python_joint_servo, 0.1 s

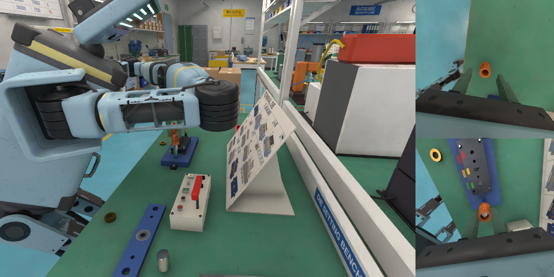R joints 123 27 -85 128 -84 93 41, 353 -72 130, 0 0 -100, 87 -50 0, 27. L joints 124 59 -98 123 -90 85 125, 431 257 76, 0 0 -100, 87 -49 0, 55. Torso joints 366. Base. Camera 178 -802 449, 35 84 -42, 92 -39 0
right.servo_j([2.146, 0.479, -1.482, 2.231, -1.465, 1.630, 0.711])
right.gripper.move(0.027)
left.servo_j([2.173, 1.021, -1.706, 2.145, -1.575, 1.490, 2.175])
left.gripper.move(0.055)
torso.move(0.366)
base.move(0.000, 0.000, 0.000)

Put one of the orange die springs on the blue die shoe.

right.servo_j([2.099, 0.483, -1.523, 2.240, -1.539, 1.606, 0.712])
right.gripper.move(0.017)
